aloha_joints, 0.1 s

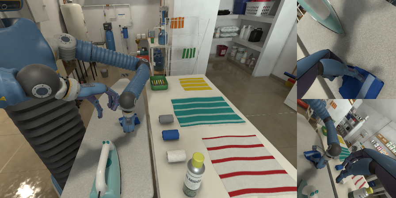R joints 104 34 -99 112 111 -34 -15, 601 99 1181, 2 24 -97, 9 97 24, 37, tips 15 16 144, 23 67 142, 6 68 142, -10 68 138. L joints 52 55 -66 120 70 -93 18, 493 272 894, -47 40 -79, -56 55 62, 11, tips 38 -9 143, 17 -33 138, 7 -37 65, -9 -36 58. Torso joints 466. Camera 1014 -113 1514, -55 62 -55, 76 65 -3
[0.904, 0.956, -1.158, 2.101, 1.215, -1.628, 0.307, 0.10, 0.038, -0.009, 0.143, 0.017, -0.033, 0.138, 0.007, -0.037, 0.065, -0.009, -0.036, 0.058, 1.812, 0.591, -1.734, 1.954, 1.938, -0.592, -0.254, 0.31, 0.015, 0.016, 0.144, 0.023, 0.067, 0.142, 0.006, 0.068, 0.142, -0.010, 0.068, 0.138, 0.466]

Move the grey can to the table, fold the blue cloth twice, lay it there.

[0.904, 0.956, -1.158, 2.101, 1.215, -1.628, 0.307, 0.13, 0.042, -0.005, 0.142, 0.017, -0.033, 0.138, 0.007, -0.037, 0.066, -0.009, -0.036, 0.058, 1.812, 0.591, -1.734, 1.954, 1.938, -0.592, -0.254, 0.31, 0.015, 0.015, 0.144, 0.023, 0.067, 0.142, 0.006, 0.067, 0.142, -0.010, 0.067, 0.138, 0.466]
